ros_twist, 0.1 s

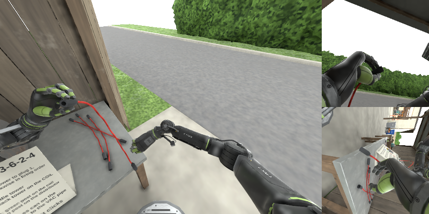R 426 140 106, 38 66 -64, -86 50 1, 34, tips 15 23 125, 23 71 125, 6 71 125, -10 40 66, -21 39 60. L 338 259 487, -14 -99 5, -51 3 -86, 14, tips 15 -32 124, 24 -62 125, 7 -61 124, -10 -43 56, -22 -42 51. Base. Head 0 41. Camera 106 3 675, 75 0 -66, 0 -100 0

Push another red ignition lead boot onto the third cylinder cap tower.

right_twist: {linear: {x: 0.000, y: 0.000, z: 0.000}, angular: {x: 0.00, y: 0.00, z: 0.00}}
right_gripper: {position: 0.034}
right_thumb: {thumb_x: 0.000, thumb_y: 0.000, thumb_z: 0.000}
right_index: {index_x: 0.000, index_y: 0.000, index_z: 0.000}
right_middle: {middle_x: 0.000, middle_y: 0.000, middle_z: 0.000}
right_ring: {ring_x: 0.000, ring_y: 0.000, ring_z: 0.000}
right_little: {little_x: 0.000, little_y: 0.000, little_z: 0.000}
left_twist: {linear: {x: 0.001, y: 0.010, z: 0.003}, angular: {x: 0.00, y: 0.00, z: 0.00}}
left_gripper: {position: 0.000}
left_thumb: {thumb_x: 0.000, thumb_y: 0.000, thumb_z: 0.000}
left_index: {index_x: 0.000, index_y: 0.000, index_z: 0.000}
left_middle: {middle_x: 0.000, middle_y: 0.000, middle_z: 0.000}
left_ring: {ring_x: 0.000, ring_y: 0.000, ring_z: 0.000}
left_little: {little_x: 0.000, little_y: 0.000, little_z: 0.000}
cmd_vel: {linear: {x: 0.000, y: 0.000}, angular: {z: 0.00}}
head: {pan: 0.00, tilt: 0.00}
